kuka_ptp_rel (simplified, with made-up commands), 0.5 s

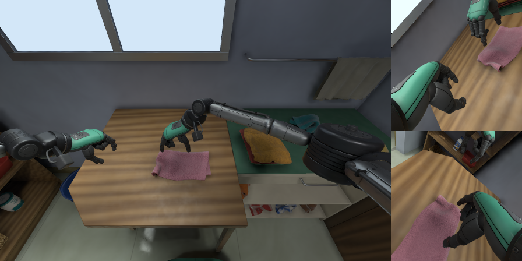R joints 71 16 -83 71 94 -54 -43, 492 79 892, 0 0 -100, 2 100 0, 66, tips 15 -4 125, 18 99 125, 5 55 106, -12 61 110, -25 67 110. L joints -4 91 -16 118 78 -24 2, 439 308 933, 12 -7 -99, -86 48 -14, 24, tips 15 -19 124, 15 -74 125, 6 -44 74, -10 -40 66, -22 -39 59. Torso joints 316. Base. Head 0 41. Camera 109 0 1375, 71 0 -70, 0 -100 0

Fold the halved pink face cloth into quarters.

R: GRIP(71.1)
R: SET_thumb({thumb_x 0.0, thumb_y -1.9, thumb_z -0.9})
R: SET_index({index_x 0.1, index_y 2.6, index_z -1.1})
R: SET_middle({middle_x 0.3, middle_y -1.6, middle_z -11.7})
R: SET_ring({ring_x 1.0, ring_y -4.1, ring_z -22.0})
R: SET_little({little_x 0.6, little_y -7.4, little_z -33.3})
L: PTP_REL {A1 0.01, A2 -0.03, A3 0.01, A4 0.02, A5 -0.07, A6 -0.04, A7 0.05}
L: GRIP(24.2)
